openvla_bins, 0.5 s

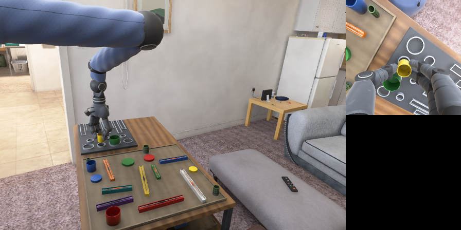R -373 104 1184, -6 94 34, -81 -24 54, 25, tips 0 -25 177, 15 23 178, -15 22 178. Base. Camera 616, 5 -93 -35

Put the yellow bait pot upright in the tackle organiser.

127 134 130 128 128 128 16 128 128 128 128 128 128 128 128 128 128 128 128
